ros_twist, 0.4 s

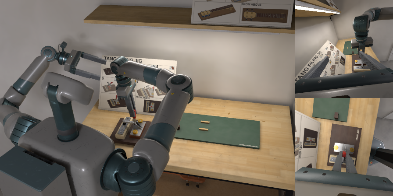R 571 126 130, 4 -15 -99, -96 -28 0, 14. L 609 325 304, 42 -84 -34, -90 -42 -8, 128. Base. Camera -518 -696 1114, 69 47 -55, 53 -85 -6

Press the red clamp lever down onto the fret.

right_twist: {linear: {x: 0.001, y: 0.000, z: 0.000}, angular: {x: -0.01, y: 0.01, z: 0.00}}
right_gripper: {position: 0.034}
left_twist: {linear: {x: 0.000, y: 0.000, z: 0.000}, angular: {x: 0.00, y: 0.00, z: 0.00}}
left_gripper: {position: 0.128}
cmd_vel: {linear: {x: 0.000, y: 0.000}, angular: {z: 0.000}}
